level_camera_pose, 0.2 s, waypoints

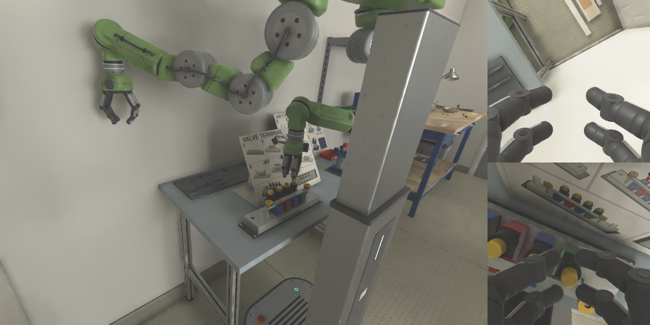R 203 411 850, 0 100 0, 43 0 90, 12, tips 19 -14 147, 18 14 147, -18 14 147, -18 -13 146. L -409 209 817, 0 100 1, -99 0 -16, 30, tips 19 23 147, 18 -23 147, -18 -23 146, -18 23 147. Base. Camera 551, 2 40 92, 100 -4 0
R551603463500600500543500590012t500500500i500500500m500500500r500500500 L398552454500600501401500484030t500500500i500500500m500500500r500500500 B500500500

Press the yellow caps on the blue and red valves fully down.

R551603463500600500543500590013i500501500m500501500r500499500 L398552454500600501401500484029m500500499
